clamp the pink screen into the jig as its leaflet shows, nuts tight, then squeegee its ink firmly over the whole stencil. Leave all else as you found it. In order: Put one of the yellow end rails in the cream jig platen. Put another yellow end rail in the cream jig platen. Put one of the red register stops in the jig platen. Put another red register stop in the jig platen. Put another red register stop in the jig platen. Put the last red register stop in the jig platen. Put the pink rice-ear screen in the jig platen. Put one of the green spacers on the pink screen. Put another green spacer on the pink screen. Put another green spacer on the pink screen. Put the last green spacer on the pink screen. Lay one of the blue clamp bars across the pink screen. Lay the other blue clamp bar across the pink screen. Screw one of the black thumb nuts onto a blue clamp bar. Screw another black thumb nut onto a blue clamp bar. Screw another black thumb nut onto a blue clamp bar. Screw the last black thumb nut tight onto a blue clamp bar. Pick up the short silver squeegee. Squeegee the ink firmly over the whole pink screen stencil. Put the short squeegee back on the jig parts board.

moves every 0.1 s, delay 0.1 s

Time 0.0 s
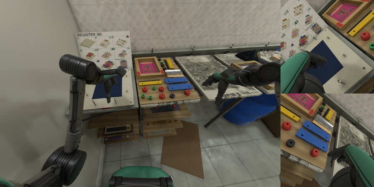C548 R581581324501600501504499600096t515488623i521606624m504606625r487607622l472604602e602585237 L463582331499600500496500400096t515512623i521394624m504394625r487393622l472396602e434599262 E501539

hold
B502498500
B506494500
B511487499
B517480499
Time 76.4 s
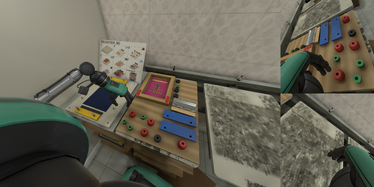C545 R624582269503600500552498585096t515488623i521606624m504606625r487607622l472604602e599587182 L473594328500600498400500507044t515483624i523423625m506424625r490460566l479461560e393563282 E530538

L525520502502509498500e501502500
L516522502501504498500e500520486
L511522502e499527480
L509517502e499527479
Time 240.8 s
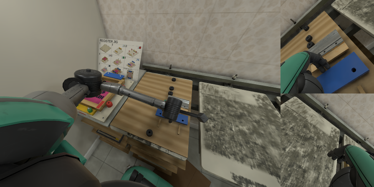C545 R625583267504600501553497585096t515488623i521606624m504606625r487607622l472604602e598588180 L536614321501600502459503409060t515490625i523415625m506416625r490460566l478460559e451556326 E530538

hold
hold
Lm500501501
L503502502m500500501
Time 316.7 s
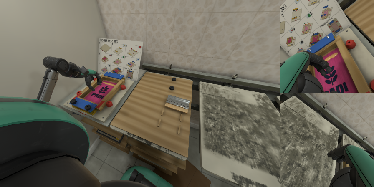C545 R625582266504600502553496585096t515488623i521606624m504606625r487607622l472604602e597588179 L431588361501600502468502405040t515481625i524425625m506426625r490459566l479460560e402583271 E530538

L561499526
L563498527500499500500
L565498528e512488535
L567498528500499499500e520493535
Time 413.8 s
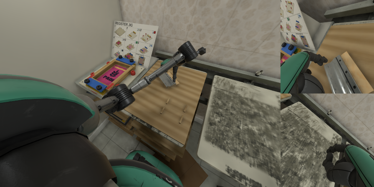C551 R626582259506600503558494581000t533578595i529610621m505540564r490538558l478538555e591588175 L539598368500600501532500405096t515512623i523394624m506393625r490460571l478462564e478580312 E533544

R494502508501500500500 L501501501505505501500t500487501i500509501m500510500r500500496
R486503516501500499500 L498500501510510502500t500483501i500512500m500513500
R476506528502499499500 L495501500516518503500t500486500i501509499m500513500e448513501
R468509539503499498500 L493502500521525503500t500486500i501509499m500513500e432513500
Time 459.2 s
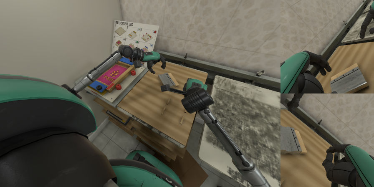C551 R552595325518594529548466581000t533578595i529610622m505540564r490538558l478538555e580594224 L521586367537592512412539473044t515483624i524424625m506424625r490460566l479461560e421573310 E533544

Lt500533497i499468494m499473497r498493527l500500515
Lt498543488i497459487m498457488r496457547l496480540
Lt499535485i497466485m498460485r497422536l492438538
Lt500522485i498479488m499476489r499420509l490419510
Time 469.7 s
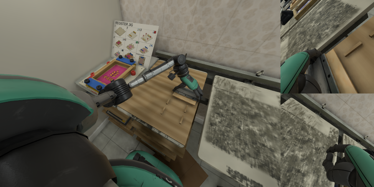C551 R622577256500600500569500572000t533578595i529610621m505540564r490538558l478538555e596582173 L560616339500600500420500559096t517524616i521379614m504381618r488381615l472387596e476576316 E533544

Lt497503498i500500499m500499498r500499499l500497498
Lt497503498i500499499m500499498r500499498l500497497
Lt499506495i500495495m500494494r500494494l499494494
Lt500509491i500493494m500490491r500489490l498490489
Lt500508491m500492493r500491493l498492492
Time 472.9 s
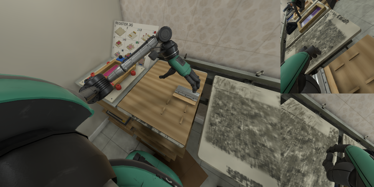C551 R622577256500600500569500572000t533578595i529610621m505540564r490538558l478538555e596583173 L537584330500600500420500559096t515536606i521371607m504370608r488369604l470376584e455572322 E533544

hold
hold
hold
hold
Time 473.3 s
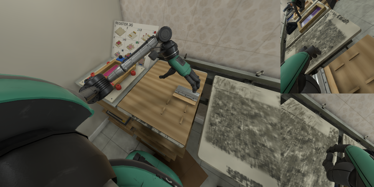C551 R622577256500600500569500572000t533578595i529610621m505540564r490538558l478538555e596583173 L537584330500600500420500559096t515536606i521371607m504370608r488369604l470376584e455572322 E533544

hold
hold
hold
hold
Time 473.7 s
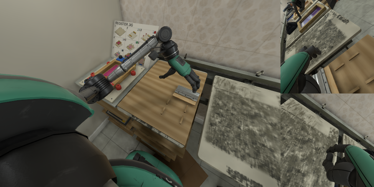C551 R622577256500600500569500572000t533578595i529610621m505540564r490538558l478538555e596583173 L537584330500600500420500559096t515536606i521371607m504370608r488369604l470376584e455572322 E533544

done
